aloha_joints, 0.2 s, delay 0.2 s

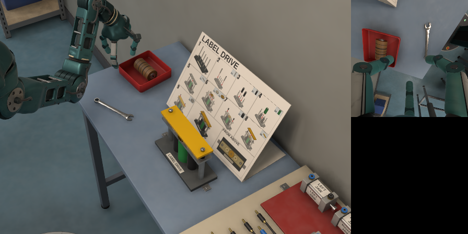R joints -33 46 96 -28 -109 -153, 532 239 184, 0 0 -100, -98 20 0, 80, tips 0 -48 153, 42 24 152, -41 24 152. Torso joints 660. Base. Camera -37 -922 1263, 39 56 -74, 82 -57 1
[-0.583, 0.798, 1.675, -0.496, -1.896, -2.664, 0.54, 0.000, -0.048, 0.153, 0.042, 0.024, 0.152, -0.041, 0.024, 0.152, 0.660, 0.000, 0.000, 0.000]

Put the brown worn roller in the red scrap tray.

done
